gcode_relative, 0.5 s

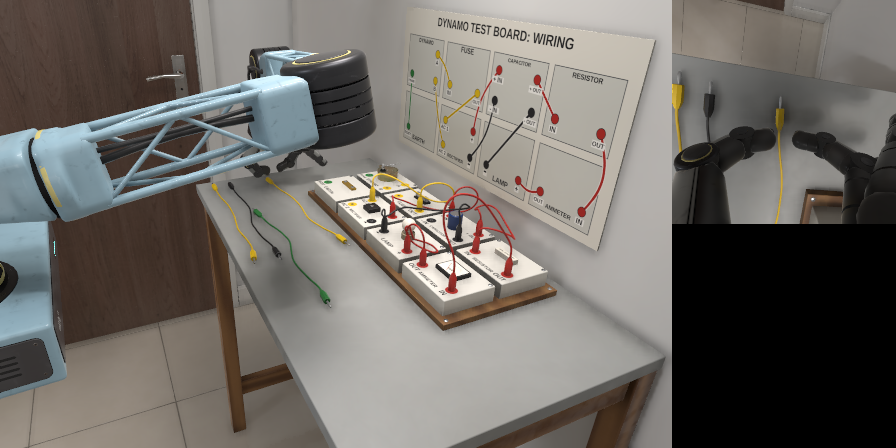R 661 483 37, 6 26 -96, 100 4 7, 18, tips 0 -22 158, 30 125 157, 0 20 160, -30 125 157. Camera 241 -652 503, 42 79 -46, 89 -46 0

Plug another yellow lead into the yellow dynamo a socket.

G91 G1 X-3.2 Y16.0 Z-25.2 A0.0 B0.0 C0.0 S17.5
